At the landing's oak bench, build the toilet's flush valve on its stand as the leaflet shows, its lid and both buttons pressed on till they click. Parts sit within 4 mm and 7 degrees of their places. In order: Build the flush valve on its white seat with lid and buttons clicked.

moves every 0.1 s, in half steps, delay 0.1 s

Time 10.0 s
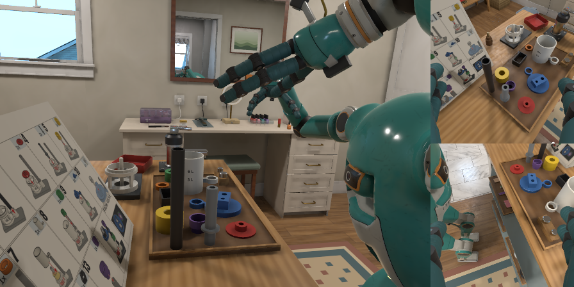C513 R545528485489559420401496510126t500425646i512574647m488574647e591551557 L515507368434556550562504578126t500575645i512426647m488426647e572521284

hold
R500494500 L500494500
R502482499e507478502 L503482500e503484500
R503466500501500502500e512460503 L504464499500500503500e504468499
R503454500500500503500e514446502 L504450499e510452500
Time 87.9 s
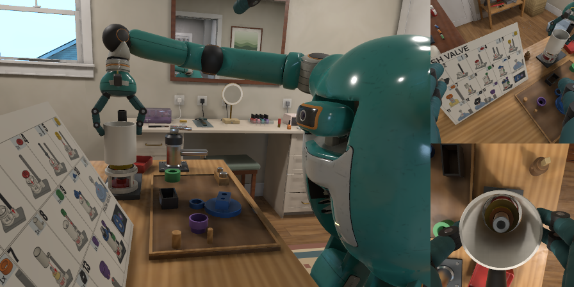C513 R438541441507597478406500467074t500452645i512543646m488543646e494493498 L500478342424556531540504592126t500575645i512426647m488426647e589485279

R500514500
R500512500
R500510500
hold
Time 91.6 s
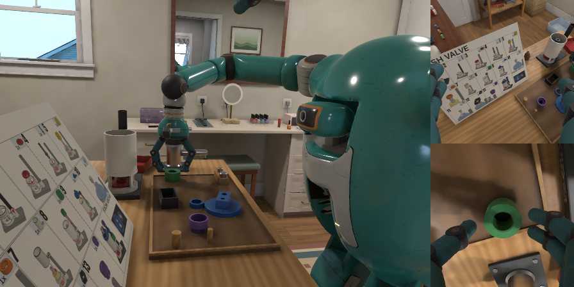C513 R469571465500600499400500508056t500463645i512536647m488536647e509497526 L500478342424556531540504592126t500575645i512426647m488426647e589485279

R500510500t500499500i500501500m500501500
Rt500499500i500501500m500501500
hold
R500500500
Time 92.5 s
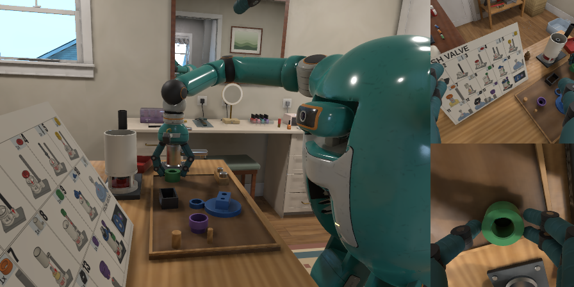C513 R469573465500600499400500508045t500469645i512531647m488530647e509497526 L500478342424556531540504592126t500575645i512426647m488426647e589485279

Rt500505500i500495500m500495500
Rt500501500i500495500m500495500
Rt500503500i500498500m500498500
Rt500510497i500494498m500494498
Rt500517495i500489497m500489497
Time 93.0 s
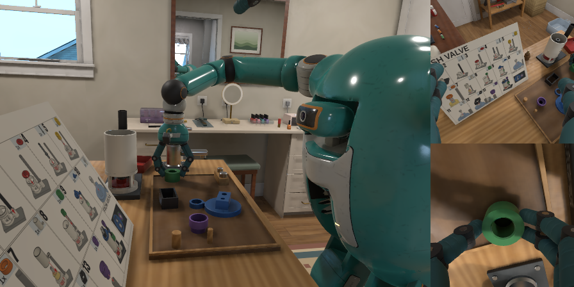C513 R469573465500600499400500508039t500471645i512527647m488527647e509497526 L500478342424556531540504592126t500575645i512426647m488426647e589485279

R500496500t500518494i500488496m500487496
R500480500i500487497m500486497
R500456500t500517495
R500430500m500486496e507464502
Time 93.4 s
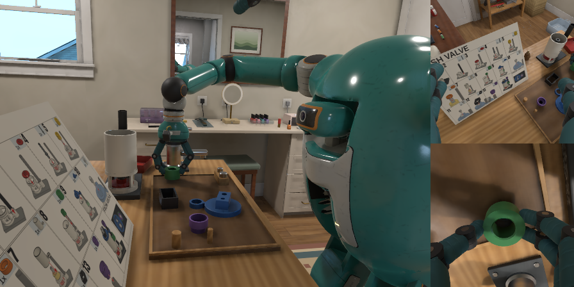C513 R469568465500600499400500508037t500473645i512526646m488527647e509495527 L500478342424556531540504592126t500575645i512426647m488426647e589485279

R500412500e507456502
R497398500500502500500e507454500
R494396499
R488386497500504500500
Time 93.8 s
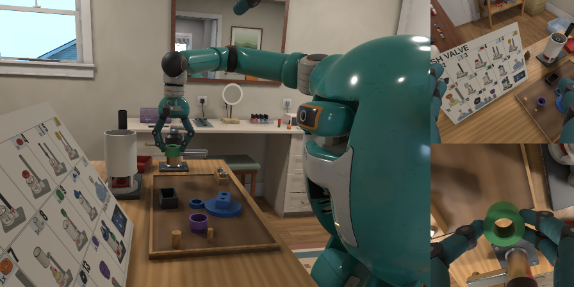C513 R468547465499600499400499509037t500473645i512526646m488527646e511486527 L500478342423556531540504592126t500575645i512426647m488426647e589485279

R485394496502506499500
R474394494502506499500
R461400491502508499500
R442414485500512500500
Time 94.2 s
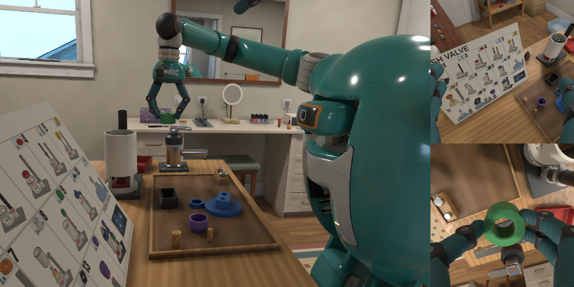C513 R463524464500600499401500514037t500473645i512526646m488527646e509479522 L500478342424556531540504592126t500575645i512426647m488426647e589485279

R424432481500516500500e466474436
R406456477500518500500
R401478476501518502500
R413502479501518502500
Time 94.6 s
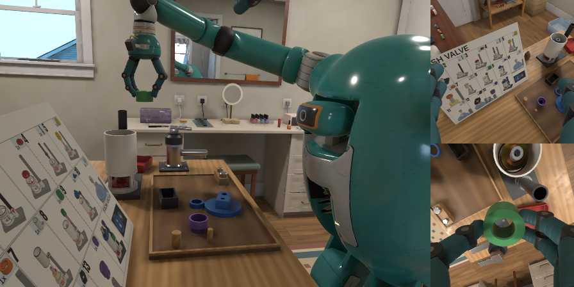C513 R445514459501600498403501526037t500473645i512526646m488527646e500476506 L500478342424556531540504592126t500575645i512426647m488426647e589485279

R432518485501516502500
R462528493501510502500
R486530498
R498520501
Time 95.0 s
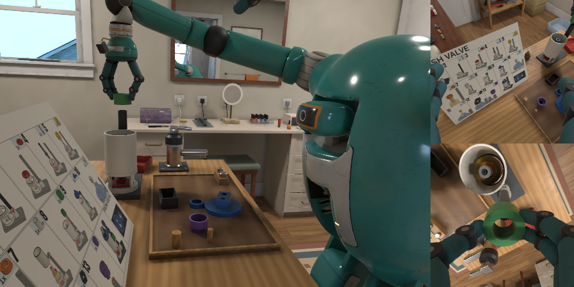C513 R436519457501600499406502533037t500473645i512526646m488527646e496478497 L500478342424556531540504592126t500575645i512426647m488426647e589485279

hold
hold
R500504500500500503500
R498510501499500506500
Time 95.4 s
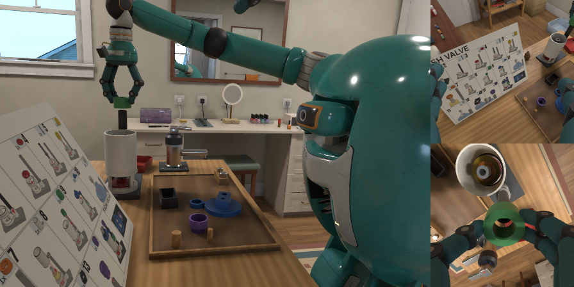C513 R436520457500600499406500533037t500473645i512526646m488527646e496479498 L500478342424556531540504592126t500575645i512426647m488426647e589485279

R498512501
R500514500
R502520499
R500526500
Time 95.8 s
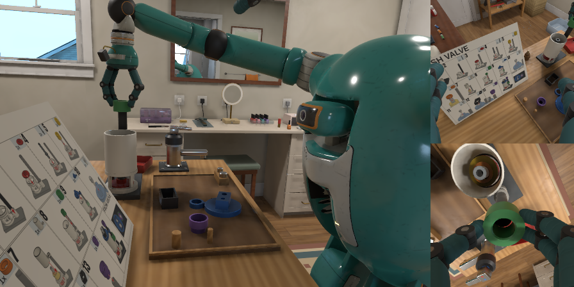C513 R435523457498600499406499534037t500473645i512526646m488527646e496480500 L500478342424556531540504592126t500575645i512426647m488426647e589485279

R500536500
R500546500e498514507
R500550500
R500548500
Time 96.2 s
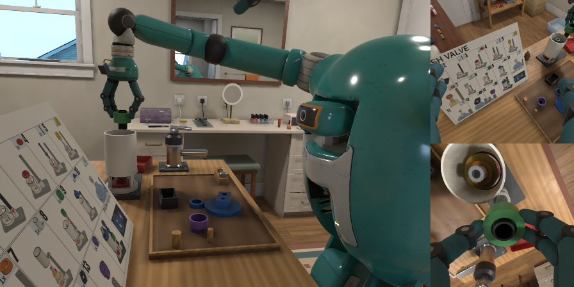C513 R435532457498600499406499534037t500473645i512526646m488527646e496484502 L500478342424556531540504592126t500575645i512426647m488426647e589485279

R500550500
R500550500
R500546500
R500540500
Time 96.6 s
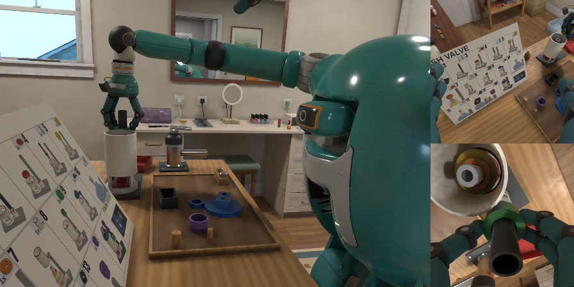C513 R435543457498600499406499534037t500473645i512526646m488527646e496489503 L500478342424556531540504592126t500575645i512426647m488426647e589485279

R500530500
R500520500
hold
hold
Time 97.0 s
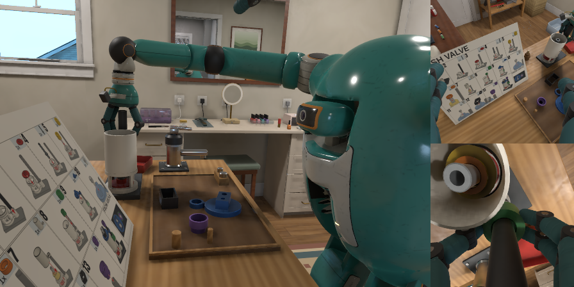C513 R435547457498600499406499534037t500473645i512526646m488527646e496491503 L500478342424556531540504592126t500575645i512426647m488426647e589485279

hold
Rt500513496i500490497m500489497
Rt500504499i500497499m500496499
Rt500499500i500501500m500501500
R500496500t500498500i500502500m500502500
R500478500t500497500i500503500m500503500
R500454500i500503500m500503500
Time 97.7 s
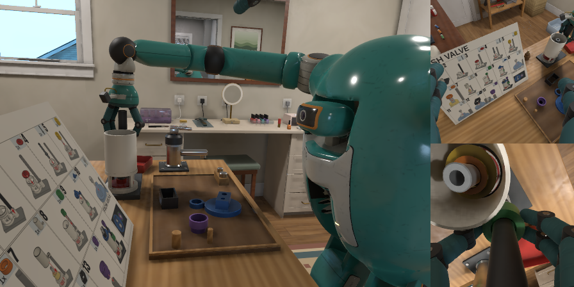C513 R435547457498600499406499534041t500470645i512528646m488529647e496490503 L500478342424556531540504592126t500575645i512426647m488426647e589485279

R502428499e502462493
R504410499t500499500i500502500e504454492
R508400497t500499500e506452491
R512398493497498500500e507454490
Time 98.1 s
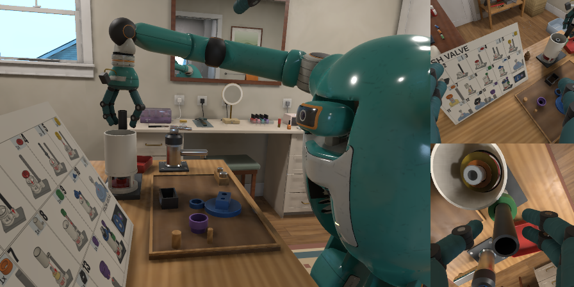C513 R436530457498600498406499534046t500469645i512531646m488531647e497482502 L500478342424556531540504592126t500575645i512426647m488426647e589485279

R522394489
R531396485496496501500
R542408479494496499500
R553414471494496499500
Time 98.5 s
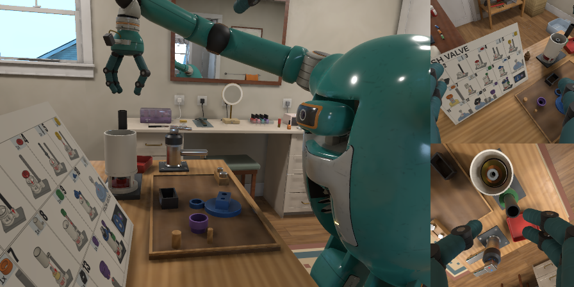C513 R441508454497600495405499531047t500468645i512531646m488531647e499472501 L500478342424556531540504592126t500575645i512426647m488426647e589485279

R568428465493496500500e518462514
R579444462493494500500e527458523
R588460458493494500500e525466524
R592470453490494500500e521476522
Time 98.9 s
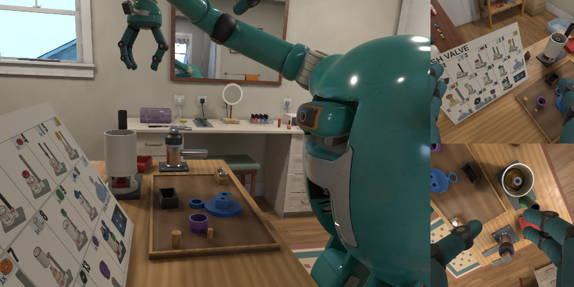C513 R457493446497600491404499528047t500468645i512531646m488531647e504464505 L500478342424556531540504592126t500575645i512426647m488426647e589485279

R595494453492494499500
R595500453490494500500
R592516453490494500500
R592528453490494500500
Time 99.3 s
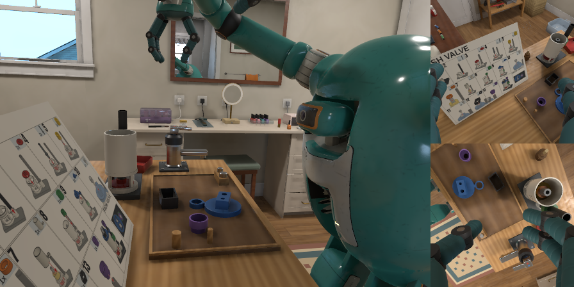C513 R477492436496599484403500523047t500468645i512531646m488531647e507463509 L500478342424556531540504592126t500575645i512426647m488426647e589485279

R587542456492494499500
R579556459492496499500
R568572465492496499500
R558584470493496500500
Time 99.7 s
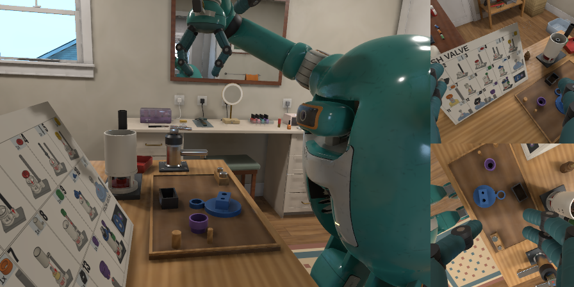C513 R495502426496598479402500520047t500468645i512531646m488531647e506466510 L500478342424556531540504592126t500575645i512426647m488426647e589485279

R545594477493496500500
R536600481494496499500
R526602488496496501500
R518604491
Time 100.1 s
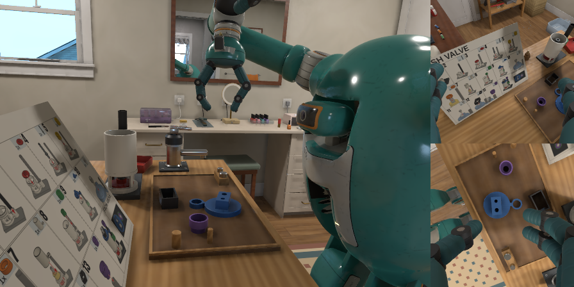C513 R504523421496597475402500517047t500468645i512531646m488531647e503474510 L500478342424556531540504592126t500575645i512426647m488426647e589485279

R514606495497498500500
R509606496
R505598496
R505590496498500501500e488548494
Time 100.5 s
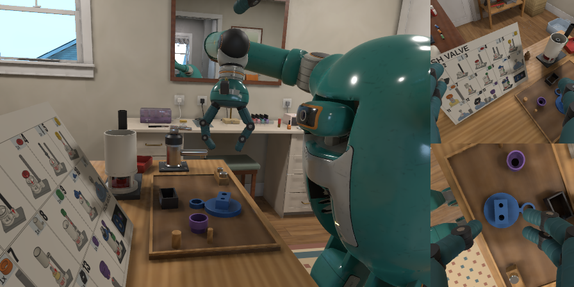C513 R506545420496596473401500516047t500468645i512531646m488531647e499486509 L500478342424556531540504592126t500575645i512426647m488426647e589485279

R502576499e493540498
R501560502e496534498
R501534502
R500512500
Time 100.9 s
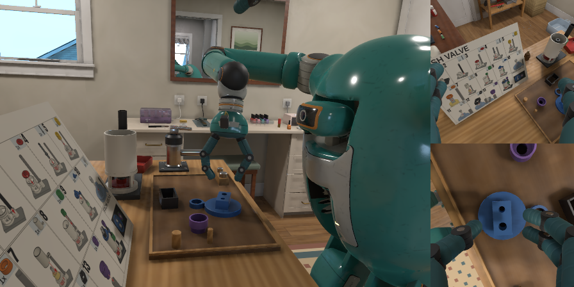C513 R506560420495596473401500517047t500468645i512531646m488531647e498493508 L500478342424556531540504592126t500575645i512426647m488426647e589485279

hold
hold
R499502498507500500500t500502500i500498500m500498500
R499506498513500498500t500507499i500494499m500494499
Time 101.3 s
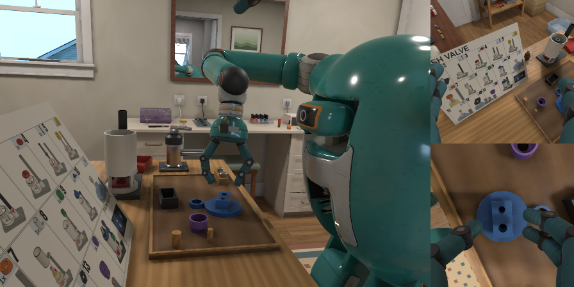C513 R506561419495597475401499517046t500468645i512531646m488531647e497493507 L500478342424556531540504592126t500575645i512426647m488426647e589485279

R500508497520500497500t500502500i500498500m500498500
R499510496523500498500t500508499i500493499m500493499
R499512496525500497500t500497501i500501501m500501501
R499518496525500497500t500497501
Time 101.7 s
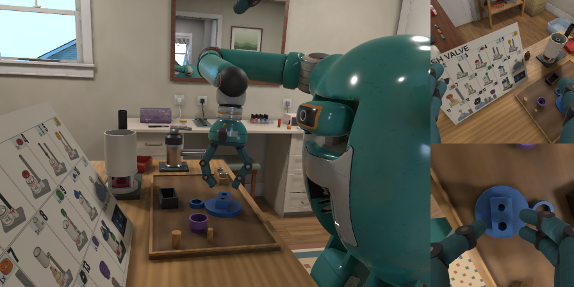C513 R506563419498600490401500517035t500474645i512526646m488526646e494493497 L500478342424556531540504592126t500575645i512426647m488426647e589485279

R500530497518500497500
R499538498510500497500m500502500
R500534500504500499500
R500522500
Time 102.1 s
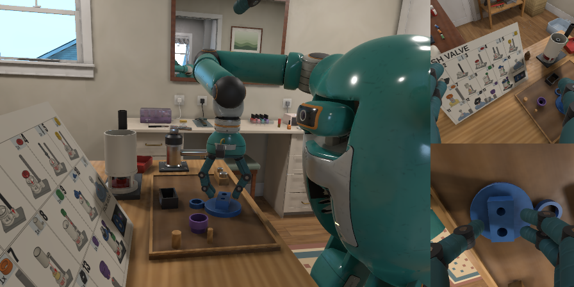C513 R506571419500600500401500516042t500470646i512529647m488529647e492496491 L500478342424556531540504592126t500575645i512426647m488426647e589485279

R500512500
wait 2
R500500500
Rt500504500i500495500m500495500
Rt500505500i500494500
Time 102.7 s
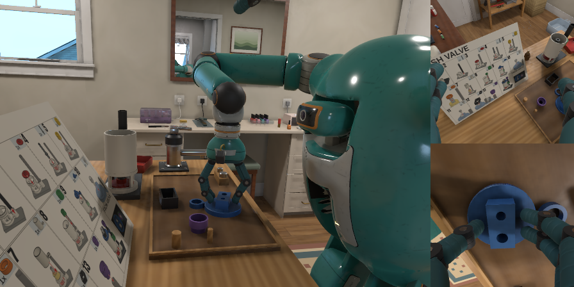C513 R506572419500600500401500516042t500470646i512528647m488529647e492497491 L500478342424556531540504592126t500575645i512426647m488426647e589485279

Rt500505500i500494500m500494500
Rt500505500i500494500m500494500
Rt500505500i500494500m500495500
Rt500505500i500494500m500494500
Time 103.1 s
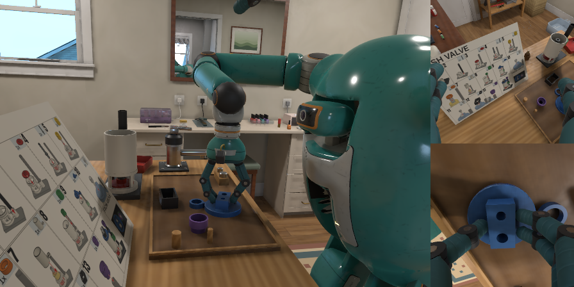C513 R506572419500600500401500516029t500476646i512522647m488522647e492497491 L500478342424556531540504592126t500575645i512426647m488426647e589485279

Rt500501499i500498499m500499499
Rt500510496i500491496m500493497
Rt500520492i500485494m500486495
Rt500526489i500480492m500481493
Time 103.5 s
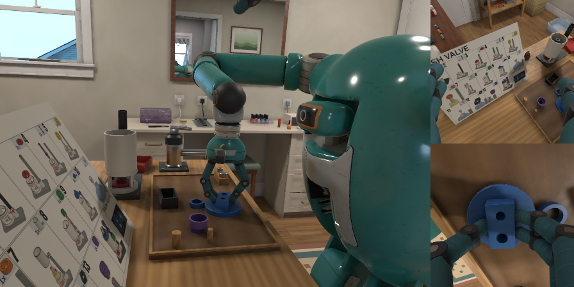C513 R506572419500600500401500517025t500478645i512520647m488520646e492497491 L500478342424556531540504592126t500575645i512426647m488426647e589485279

R500496500
R500480500
R500460500
R500438500e502456503
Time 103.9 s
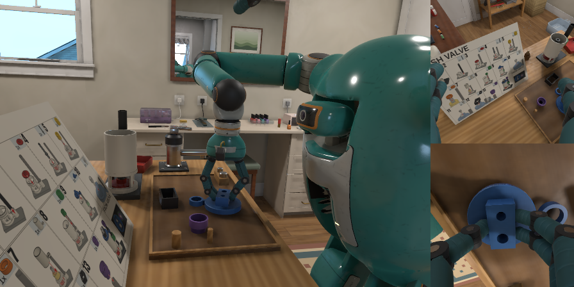C513 R506567419500600499401500517024t500479645i512520646m488520646e492495491 L500478342424556531540504592126t500575645i512426647m488426647e589485279

R497420500e505446504
R494406502502504499500e509442508
R491402501500510500500
R485402503500514500500
